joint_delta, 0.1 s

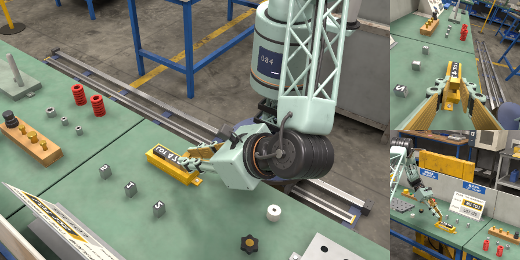R joints -27 59 80 -43 80 -42, 823 150 90, -7 -80 -59, -99 0 12, 25. Torso joints 147. Camera 1288 556 735, -57 -48 -67, -63 78 -3

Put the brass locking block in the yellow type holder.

R501509496504497501494
